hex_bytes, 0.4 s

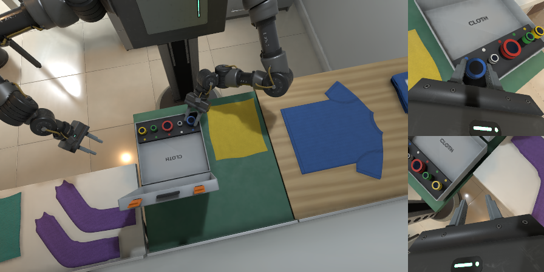R -447 864 221, 46 87 -19, -37 0 -93, 42. L -71 970 373, -36 68 -64, -87 0 49, 42. Base. Camera 1008, -1 96 29, 100 1 0

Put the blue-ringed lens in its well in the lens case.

8008008008008008009EE7EA7D87EB800800800B2F8008007FE
